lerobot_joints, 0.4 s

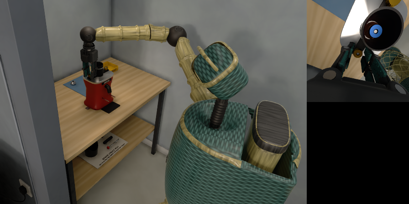R joints 126 47 60 90 114 88 126, 792 -319 233, 0 0 -100, -100 -2 0, 31. Torso joints 469. Base. Camera 58 809 991, 24 -79 -57, -93 -35 10
{"j1.pos": 126.2, "j2.pos": 46.7, "j3.pos": 59.9, "j4.pos": 90.2, "j5.pos": 114.1, "j6.pos": 88.1, "j7.pos": 125.7, "grip.pos": 27, "t1.pos": 469.1, "forward.pos": 0.0, "left.pos": 0.0, "turn_left.pos": 0.0}

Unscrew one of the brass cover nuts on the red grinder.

{"j1.pos": 126.2, "j2.pos": 46.7, "j3.pos": 59.9, "j4.pos": 90.2, "j5.pos": 114.1, "j6.pos": 88.2, "j7.pos": 125.4, "grip.pos": 11, "t1.pos": 469.0, "forward.pos": 0.0, "left.pos": 0.0, "turn_left.pos": 0.0}
